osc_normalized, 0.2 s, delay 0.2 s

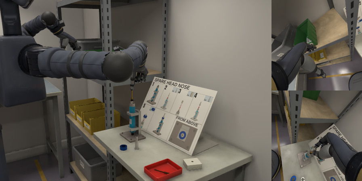R 473 -276 260, -11 18 -98, 85 53 0, 0, tips 15 35 125, 16 57 126, 6 44 69, -10 41 61, -21 40 55. L 385 126 388, 0 0 -100, -100 0 0, 96, tips 15 12 123, 21 -106 124, 4 -106 125, -13 -107 122, -28 -104 102. Base. Camera -326 -1102 532, 68 69 -25, 71 -71 -1

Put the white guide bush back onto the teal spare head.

[-0.005, 0.001, -0.073, 0.000, 0.000, 0.000, 1.00, 0.000, 0.000, 0.000, 0.000, 0.000, 0.000, 0.000, 0.000, 0.000, 0.000, 0.000, 0.000, 0.000, 0.000, 0.000, 0.000, 0.000, 0.000, 0.000, 0.000, 0.000, -1.00, 0.000, 0.000, 0.000, 0.000, 0.000, 0.000, 0.000, 0.000, 0.000, 0.000, 0.000, 0.000, 0.000, 0.000, 0.000, 0.000, 0.000, 0.000]
